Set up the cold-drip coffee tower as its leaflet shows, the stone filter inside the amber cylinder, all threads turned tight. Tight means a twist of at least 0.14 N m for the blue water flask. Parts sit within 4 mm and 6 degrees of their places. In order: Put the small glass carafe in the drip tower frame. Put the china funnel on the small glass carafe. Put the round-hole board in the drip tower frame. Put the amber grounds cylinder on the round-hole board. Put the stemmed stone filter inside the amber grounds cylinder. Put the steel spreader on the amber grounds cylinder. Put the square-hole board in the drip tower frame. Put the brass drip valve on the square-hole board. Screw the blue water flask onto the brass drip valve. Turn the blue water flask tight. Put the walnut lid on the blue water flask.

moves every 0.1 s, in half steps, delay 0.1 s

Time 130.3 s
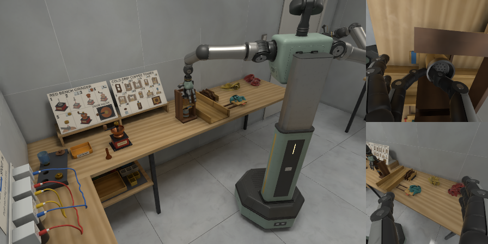C531 R753608729417534545545494589126t500425645i523574647m500574647r477574647e818618630 L503696669495600506444492582000t500510644i523422645m500494646r477419644e531592604

L500500498t500497499m500504499
Lt500501500m500499500
L502500498
Lt500501500
Lt500501500m500499500
Lt500503500m500497500
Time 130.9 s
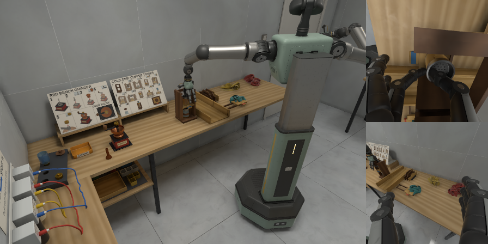C531 R753608729417534545545494589126t500425645i523574647m500574647r477574647e818618630 L503696669495600506444492582003t500512644i523422645m500492646r477419644e531592604

Lt500505500m500495500
Lm500496500
Lt500503500i500489494m500496500r500490494
L502488498t500501500i500486492r500487492
L501470496i500486492m500498500r500487492
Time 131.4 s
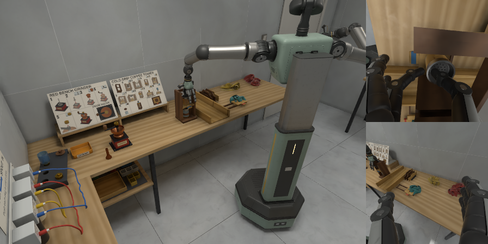C531 R753608729417534545545494589126t500425645i523574647m500574647r477574647e818618630 L503697669495600506444492582012t500517645i523420644m500487646r477418644e531592604

L512460480i500488492r500488491
L530466454i500490493r500491492
L546476434i500492494r500493494e511448446
L549482427i500494495r500495496
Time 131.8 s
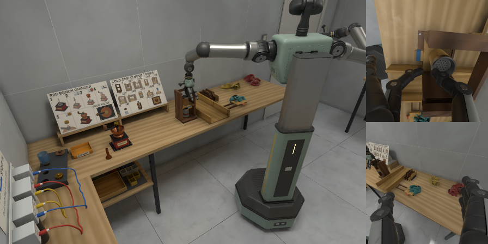C531 R753608729417534544545494589126t500425645i523574647m500574647r477574647e818618630 L506690665495600506444492582014t500517645i523404634m500486646r477403633e532585598

L543488438i500496497
L532494454
L519496473
hold
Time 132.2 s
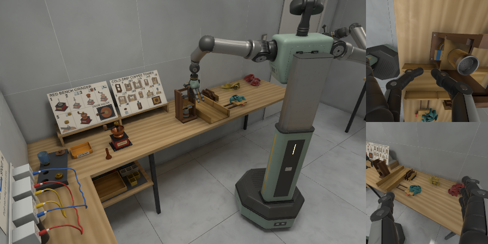C531 R754608728417534545545494589126t500425645i523574647m500574647r477574647e818618630 L515688652495600506444492582014t500517645i523397629m500485646r477397629e535576588

hold
hold
hold
hold
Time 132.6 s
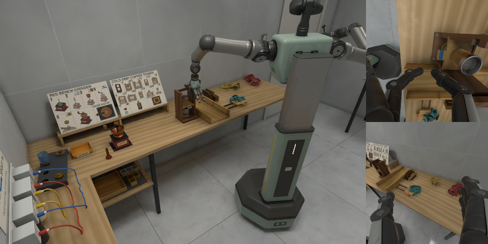C531 R753608729417534545545494589126t500425645i523574647m500574647r477574647e818618630 L516688651495600506444492582014t500517645i523397629m500485646r477398629e535575587

B500499501
B503492509
B507478524
L506496499500500500500 B513464541
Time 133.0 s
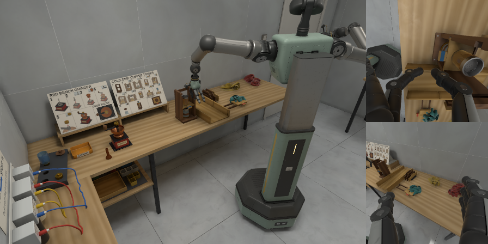C531 R752607730417534543544494590126t500425645i523574647m500574647r477574647e819618632 L516688648495600506442493581014t500517645i523397629m500485646r477398629e536575586

L512492502 B517454552
B519448557
B518450555
B515457549
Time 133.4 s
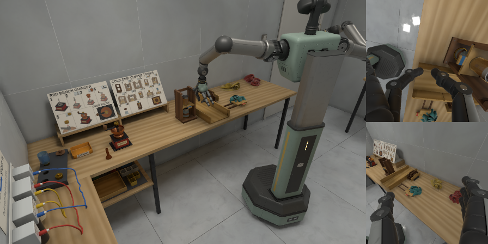C531 R751608751411534529529494595126t500425645i523574647m500574647r477574647e829618660 L530687632494600505430492571014t500517645i523397629m500485646r477398629e557575574

B511468537
B506483520
hold
hold
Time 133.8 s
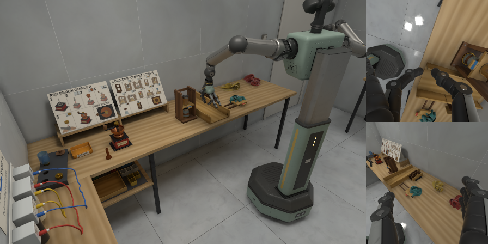C531 R748608762408534521520494598126t500425645i523574647m500574647r477574647e835618683 L539687624494600504424492565014t500517645i523397629m500485646r477398629e573575567

hold
hold
hold
hold
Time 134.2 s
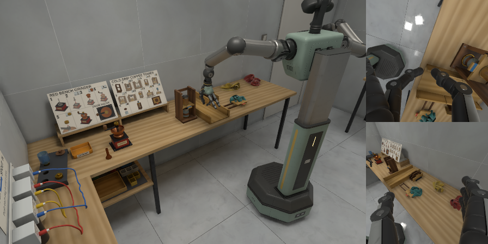C531 R746607760409534521521494598126t500425645i523574647m500574647r477574647e834618682 L537688623494600505424493565014t500517645i523397629m500485646r477398629e573575567

hold
hold
hold
L502500500502498500500t500501500m500499500
